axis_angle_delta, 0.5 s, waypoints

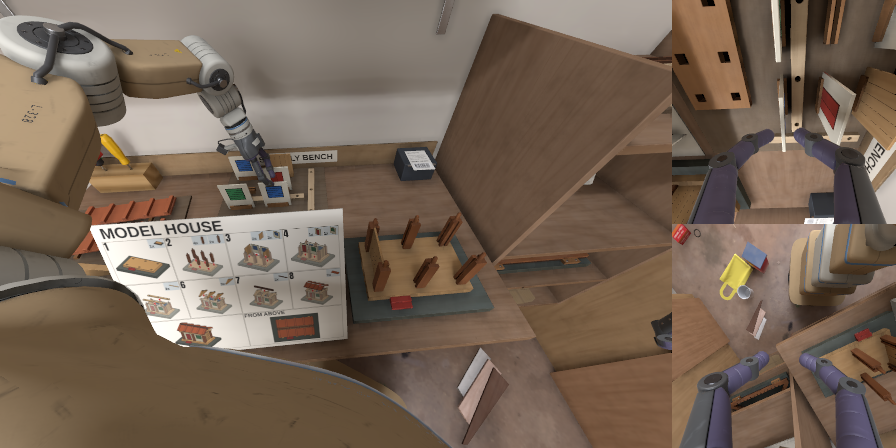R 292 -294 288, -1 0 -100, 1 100 0, 34, tips 0 -25 146, 0 26 147. L 491 435 124, 13 -23 -97, 87 50 0, 22, tips 0 20 146, 0 -19 147. Base. Head 25 50. Camera 89 33 550, 58 27 -77, 42 -91 0

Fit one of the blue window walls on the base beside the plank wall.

right position: 0.0 0.0 0.0; rotation: 0.22 -0.95 0.20 0.8; gripper: 3.5; thumb: 0.0 0.0 0.0; index: 0.0 0.0 0.0
left position: -0.1 -0.1 -2.9; gripper: 2.2; thumb: 0.0 -0.1 0.0; index: 0.0 0.0 0.0
base: 0.0 0.0 0.0
head: -0.2 0.0
